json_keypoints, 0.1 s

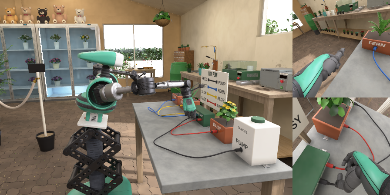R 646 -212 914, 26 39 -88, -9 -90 -43, 13, tips 17 27 106, 17 67 107, 6 44 74, -10 40 66, -22 39 58. L 437 456 968, 31 -21 -93, -57 -83 0, 0, tips 65 -96 80, 22 -56 84, 5 -57 88, -12 -53 84, -29 -50 73. Base. Camera 166 -1450 1324, 13 97 -21, 99 -14 -2
{"right": {"points": [614.7, -259.5, 1019.9, 647.6, -197.3, 921.2, 644.5, -227.2, 907.0], "thumb": [17.3, 27.0, 106.1], "index": [17.3, 67.1, 107.4], "middle": [6.2, 43.6, 73.9], "ring": [-9.8, 40.4, 66.1], "little": [-21.6, 39.1, 58.4]}, "left": {"points": [400.8, 481.3, 1079.5, 431.8, 447.5, 968.1, 443.1, 464.0, 968.1], "thumb": [64.5, -96.1, 79.8], "index": [22.4, -56.2, 84.0], "middle": [5.0, -57.1, 88.5], "ring": [-12.0, -53.2, 83.6], "little": [-29.3, -49.7, 72.5]}, "base": [0.0, 0.0, 0.000]}

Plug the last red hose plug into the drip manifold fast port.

{"right": {"points": [578.3, -260.5, 1059.5, 611.4, -193.5, 963.1, 607.3, -233.0, 944.3], "thumb": [16.3, 18.0, 107.2], "index": [16.2, 75.1, 107.4], "middle": [6.2, 43.7, 74.8], "ring": [-9.8, 40.4, 66.4], "little": [-21.6, 39.2, 59.3]}, "left": {"points": [400.4, 481.0, 1079.7, 431.5, 447.3, 968.4, 442.8, 463.8, 968.3], "thumb": [64.6, -96.1, 79.8], "index": [22.3, -56.7, 84.1], "middle": [5.0, -56.7, 88.1], "ring": [-11.9, -53.2, 83.6], "little": [-29.5, -48.9, 72.3]}}
